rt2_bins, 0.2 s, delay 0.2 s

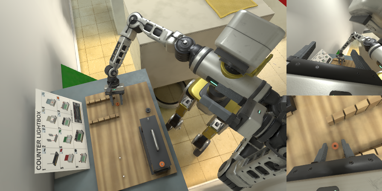R 378 -406 875, 34 41 -85, 76 -64 0, 44. L 298 18 1430, 0 -100 -6, -84 3 -53, 110. Base. Camera 576 43 1845, -31 -34 -89, -69 72 -3

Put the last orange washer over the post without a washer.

0 128 128 127 128 128 128 153 128 128 128 128 128 128 0 128 128 128
